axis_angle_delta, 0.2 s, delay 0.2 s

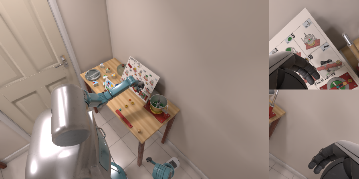R 458 -164 290, -2 2 -100, 95 32 -2, 40, tips 16 20 124, 24 75 125, 7 75 125. L 494 532 170, 2 2 -100, -77 -64 -3, 40, tips 15 -19 124, 24 -74 125, 7 -75 125. Base. Camera 211 -335 1211, 17 64 -75, 97 -25 0

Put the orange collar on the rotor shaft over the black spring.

right position: 0.0 0.0 0.0; thumb: 0.0 0.0 0.0; index: 0.0 0.0 0.0; middle: 0.0 0.0 0.0
left position: -5.7 2.0 -7.4; rotation: -0.07 0.06 1.00 6.9; gripper: 4.0; thumb: 0.0 0.0 0.0; index: 0.0 0.0 0.0; middle: 0.0 0.0 0.0
base: 0.0 0.0 0.0
